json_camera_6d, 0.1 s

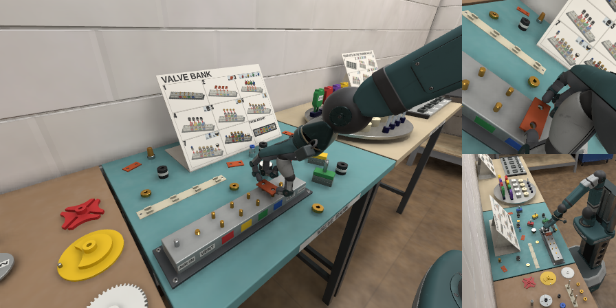R 87 81 504, -10 92 39, -62 -36 70, 29, tips 16 17 107, 16 78 107, 6 44 67. Base. Camera 360, -2 -88 -47
{"arm": {"position": [0.087, 0.081, 0.504], "rotation": [-0.777, 0.173, -0.605, -0.622, -0.361, 0.695], "gripper": 0.029, "thumb": [0.016, 0.017, 0.107], "index": [0.016, 0.078, 0.107], "middle": [0.006, 0.044, 0.067]}, "base": [0.000, 0.000, 0.000]}

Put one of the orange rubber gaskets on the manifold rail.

{"arm": {"position": [0.088, 0.088, 0.508], "rotation": [-0.778, 0.175, -0.603, -0.620, -0.363, 0.695], "gripper": 0.026, "thumb": [0.016, 0.019, 0.106], "index": [0.016, 0.075, 0.107], "middle": [0.006, 0.044, 0.067]}, "base": [0.000, 0.000, 0.000]}
